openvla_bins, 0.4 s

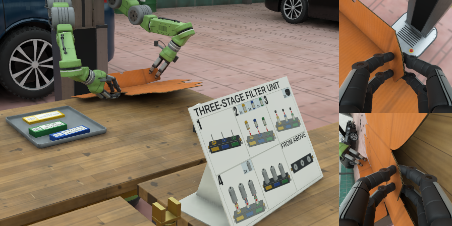R -225 -89 1902, 55 31 77, -16 95 -27, 0, tips 19 -4 146, 18 9 147, -18 7 146, -18 -7 146. L -72 -190 2227, -58 76 31, 20 -24 95, 7, tips 18 13 146, 18 -10 146, -18 -11 146, -18 12 147. Base. Camera 602, 3 -94 -33

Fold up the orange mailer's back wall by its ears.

128 127 128 126 128 127 0 128 128 128 128 128 128 128 129 129 128 128 128 132 123 126 128 128 128 46 128 132 128 128 123 128 128 124 128 128 132 128 128 128 128
